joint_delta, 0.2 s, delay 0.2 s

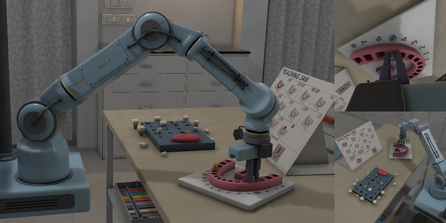R joints 22 46 -12 81 -6 63 17, 585 -293 57, 0 0 -100, -95 -32 0, 11. Torso joints 522. Base. Camera 41 -1372 494, 26 94 -23, 96 -26 3

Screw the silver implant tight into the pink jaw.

R458510426497560514714489 B500500500
